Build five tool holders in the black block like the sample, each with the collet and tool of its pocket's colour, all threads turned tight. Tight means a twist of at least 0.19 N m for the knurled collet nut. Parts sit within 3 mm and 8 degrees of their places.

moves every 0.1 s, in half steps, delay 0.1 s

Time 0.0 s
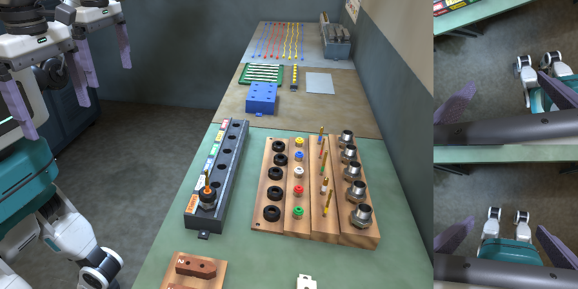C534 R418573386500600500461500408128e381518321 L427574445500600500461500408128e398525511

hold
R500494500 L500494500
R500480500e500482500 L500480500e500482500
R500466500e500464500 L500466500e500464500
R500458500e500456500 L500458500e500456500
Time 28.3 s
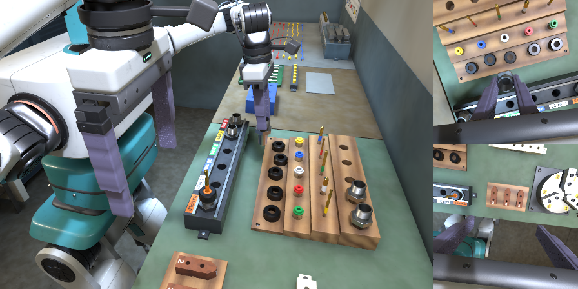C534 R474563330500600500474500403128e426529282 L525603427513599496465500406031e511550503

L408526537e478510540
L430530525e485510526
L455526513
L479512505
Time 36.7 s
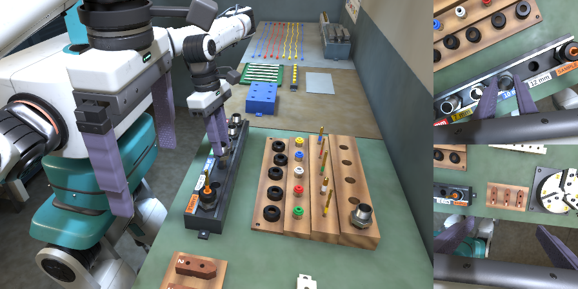C534 R474563330500600500474500403128e426529282 L500618416518598490451500413030e516554493

L500536500500500500514
L500518500
L500504500
L500500500
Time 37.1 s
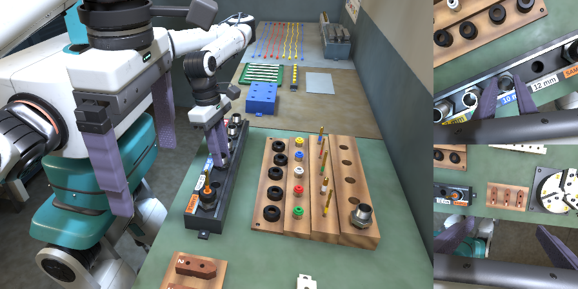C534 R474563330500600500474500403128e426529282 L500625416518598490451500413030e517558492

hold
hold
hold
hold
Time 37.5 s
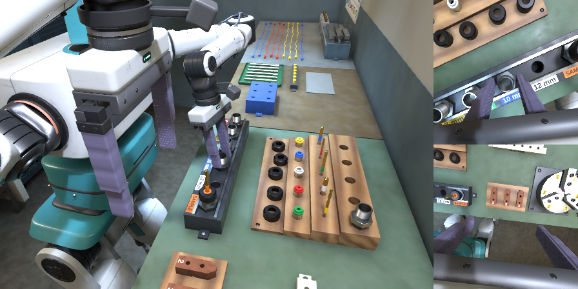C534 R474563330500600500474500403128e426529282 L500625416518598490451500413044e517558492

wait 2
L500478500498502499500
L502456497
L518452483498502499500
L538460465499502497506
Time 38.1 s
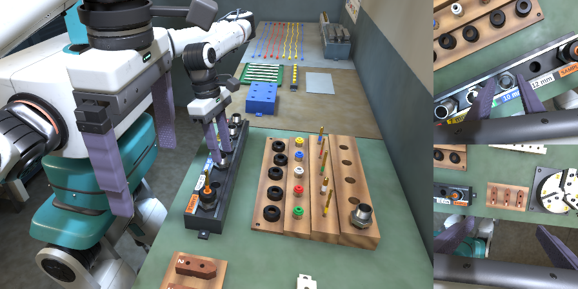C534 R474563330500600500474500403128e426529282 L501619416518598489450500413044e516556493

L559472448499504497500
L575482435499504497500e512490457
L582490428498504496500
L584490426
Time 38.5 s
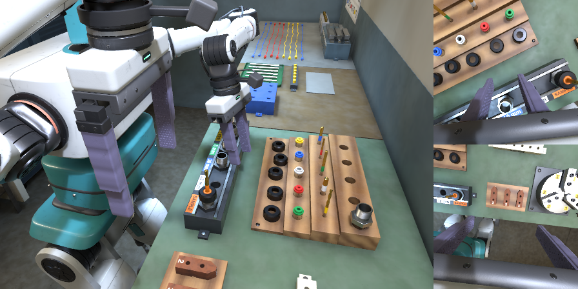C534 R474563330500600500474500403128e426529282 L514614404520597488448500415050e518553486

L582490428498504496500
L584490426496504495500
L584490426496504495500
L584490426498504496500
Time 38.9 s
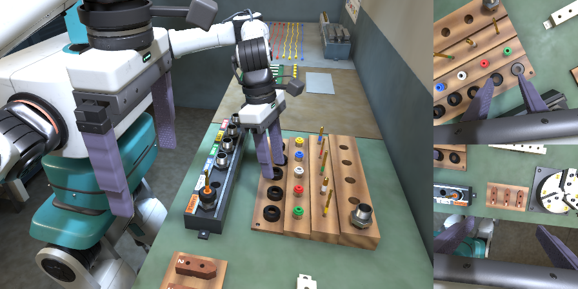C534 R474563330500600500474500403128e426529282 L532611388521597486445500416050e520553473

L585490427496504495500
L589492429496504495500
L593496440496504495500
L598502451496504495500
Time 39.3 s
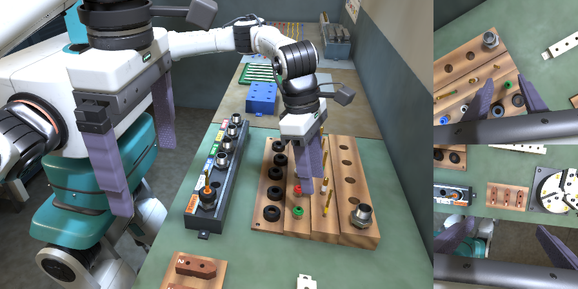C534 R474563330500600500474500403128e426529282 L551609372522596484443500418050e520553458

L601508462496504495500
L597516471
L573534481499502494500
L546552490
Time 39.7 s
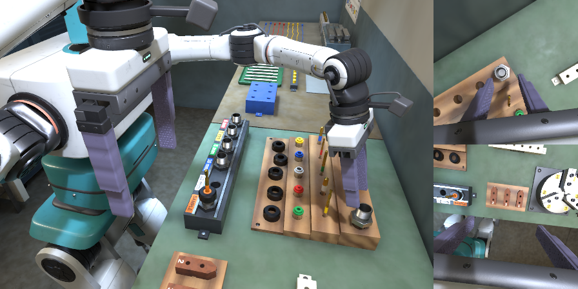C534 R474563330500600500474500403128e426529282 L571612365523596482441499419050e517555442

L522556496
L508546498
L501526498
L500510500
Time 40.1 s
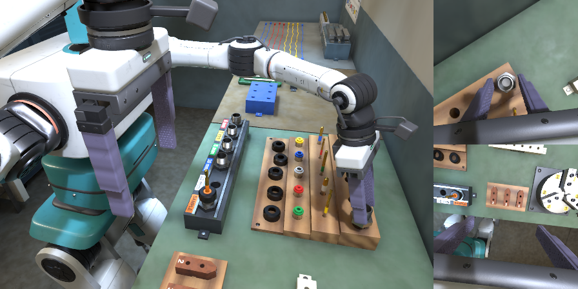C534 R474563330500600500474500403128e426529282 L575622364525595482440500420050e516561438

hold
hold
L500498500500500500473
hold
hold
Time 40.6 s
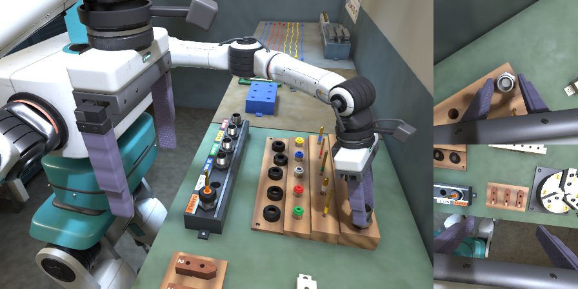C534 R474563330500600500474500403128e426529282 L575623364525595482440500420050e516561438

hold
hold
hold
L500496500
L500476500500500500490
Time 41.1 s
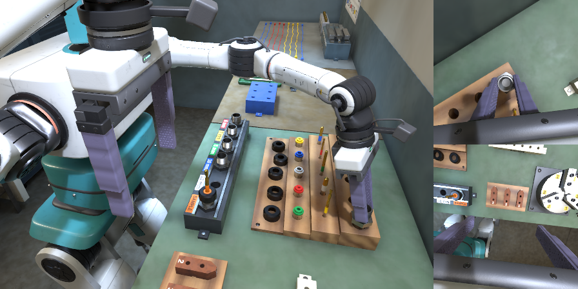C534 R474563330500600500474500403128e426529282 L575623364525595482440500420031e516561438

L499448502
L493416503
L483396503
L463400509
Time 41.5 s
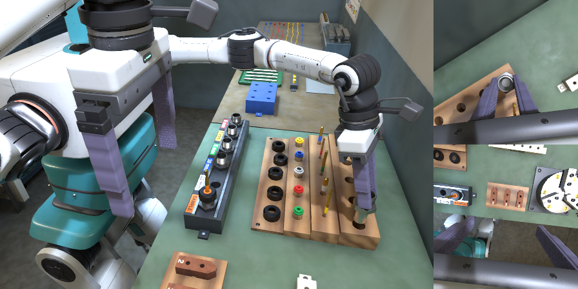C534 R474563330500600500474500403128e426529282 L574610364525595482440500420031e516556438

L440418517
L421450531
L406482540
L399504546
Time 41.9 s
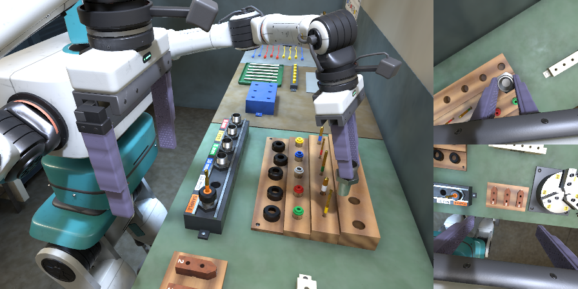C534 R474563330500600500474500403128e426529282 L560595369526595482440501420031e517547448

L397514546
L397518546
L398522547
L398522547
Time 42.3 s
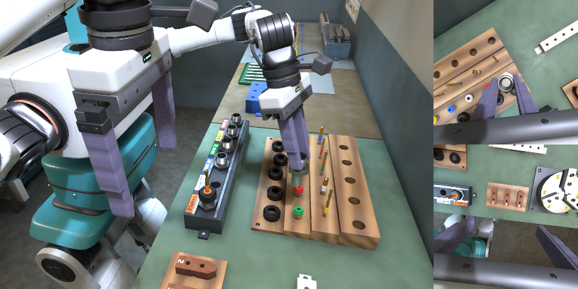C534 R474563330500600500474500403128e426529282 L535599380526595481440501420031e520547467

L398522547
L398522547
L399524546
L399526546
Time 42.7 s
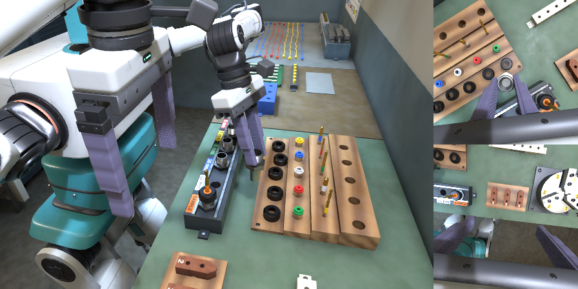C534 R474563330500600500474500403128e426529282 L516603389526595481440501420031e520548473

L402526542e499494509
L421528531
L444528518
L469518506
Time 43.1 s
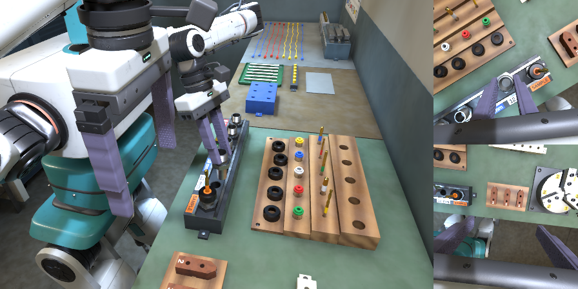C534 R474563330500600500474500403128e426529282 L498609397526595482440501420031e519547475

L489506502
L497500501
hold
L500502500
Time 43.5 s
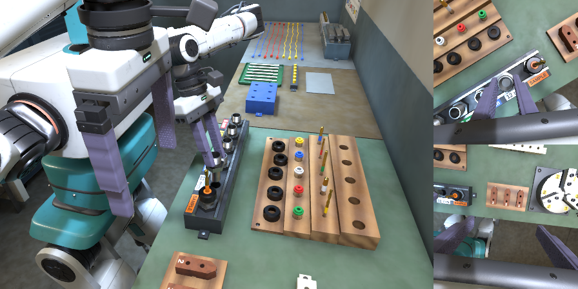C534 R474563330500600500474500403128e426529282 L496611398525595482440500420031e520548473

L500518500500496500500
L500534500500494500500
L500546500500496500500
L500548500
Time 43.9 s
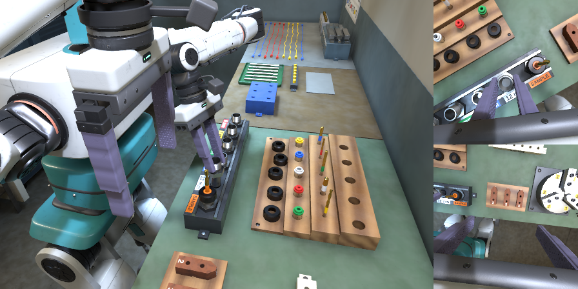C534 R474563330500600500474500403128e426529282 L496616398525595482443500418031e520550472

L500544500
L500536500500500500513
L500520500
L500506500
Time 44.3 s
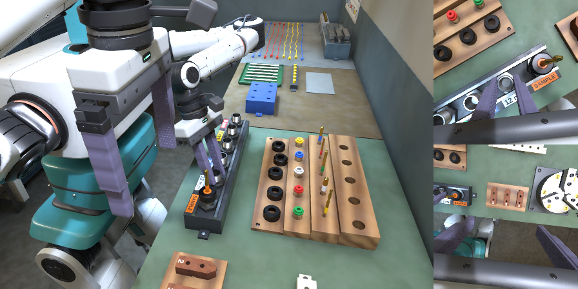C534 R474563330500600500474500403128e426529282 L496625398525595483443500418035e521556471

hold
hold
hold
L499478502501496503500
L501458498501492506500
